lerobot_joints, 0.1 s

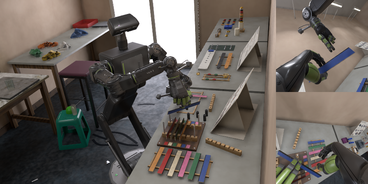R joints 96 15 -76 73 69 -98 69, 569 -50 297, -24 7 -97, 94 -25 -25, 20, tips 15 29 125, 24 64 126, 7 64 126, -10 40 66, -21 40 59. L joints 28 28 -54 118 -46 -46 74, 535 29 238, 86 -25 -43, -42 13 -90, 25, tips 15 -26 124, 24 -66 125, 6 -66 125, -10 -41 60, -21 -40 55. Torso joints 419. Base. Camera 1526 -943 1051, -74 50 -45, 60 79 -13
{"right_j1.pos": 95.6, "right_j2.pos": 15.2, "right_j3.pos": -76.2, "right_j4.pos": 73.2, "right_j5.pos": 69.2, "right_j6.pos": -98.4, "right_j7.pos": 69.1, "right_grip.pos": 21, "right_thumb_x.pos": 14.8, "right_thumb_y.pos": 29.2, "right_thumb_z.pos": 124.8, "right_index_x.pos": 23.6, "right_index_y.pos": 63.9, "right_index_z.pos": 125.5, "right_middle_x.pos": 6.6, "right_middle_y.pos": 64.1, "right_middle_z.pos": 125.8, "right_ring_x.pos": -9.9, "right_ring_y.pos": 40.3, "right_ring_z.pos": 65.9, "right_little_x.pos": -21.1, "right_little_y.pos": 39.5, "right_little_z.pos": 59.2, "left_j1.pos": 28.3, "left_j2.pos": 27.6, "left_j3.pos": -53.5, "left_j4.pos": 118.0, "left_j5.pos": -46.3, "left_j6.pos": -46.0, "left_j7.pos": 74.2, "left_grip.pos": 26, "left_thumb_x.pos": 15.5, "left_thumb_y.pos": -25.7, "left_thumb_z.pos": 123.9, "left_index_x.pos": 23.8, "left_index_y.pos": -66.0, "left_index_z.pos": 125.4, "left_middle_x.pos": 6.3, "left_middle_y.pos": -65.5, "left_middle_z.pos": 125.2, "left_ring_x.pos": -9.7, "left_ring_y.pos": -41.0, "left_ring_z.pos": 60.4, "left_little_x.pos": -21.4, "left_little_y.pos": -40.2, "left_little_z.pos": 54.8, "t1.pos": 419.1, "forward.pos": 0.0, "left.pos": 0.0, "turn_left.pos": 0.0}

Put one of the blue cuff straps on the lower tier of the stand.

{"right_j1.pos": 95.7, "right_j2.pos": 15.0, "right_j3.pos": -76.3, "right_j4.pos": 73.0, "right_j5.pos": 69.1, "right_j6.pos": -98.7, "right_j7.pos": 69.4, "right_grip.pos": 21, "right_thumb_x.pos": 14.8, "right_thumb_y.pos": 29.8, "right_thumb_z.pos": 124.8, "right_index_x.pos": 23.6, "right_index_y.pos": 63.3, "right_index_z.pos": 125.6, "right_middle_x.pos": 6.6, "right_middle_y.pos": 63.9, "right_middle_z.pos": 125.8, "right_ring_x.pos": -9.9, "right_ring_y.pos": 40.4, "right_ring_z.pos": 65.0, "right_little_x.pos": -21.7, "right_little_y.pos": 39.6, "right_little_z.pos": 58.6, "left_j1.pos": 28.2, "left_j2.pos": 21.2, "left_j3.pos": -52.7, "left_j4.pos": 110.2, "left_j5.pos": -62.2, "left_j6.pos": -42.0, "left_j7.pos": 84.0, "left_grip.pos": 11, "left_thumb_x.pos": 15.1, "left_thumb_y.pos": -30.6, "left_thumb_z.pos": 123.3, "left_index_x.pos": 23.1, "left_index_y.pos": -64.2, "left_index_z.pos": 125.5, "left_middle_x.pos": 6.2, "left_middle_y.pos": -63.1, "left_middle_z.pos": 124.4, "left_ring_x.pos": -9.8, "left_ring_y.pos": -41.1, "left_ring_z.pos": 60.1, "left_little_x.pos": -21.1, "left_little_y.pos": -39.8, "left_little_z.pos": 55.3, "t1.pos": 418.6, "forward.pos": 0.0, "left.pos": 0.0, "turn_left.pos": 0.0}
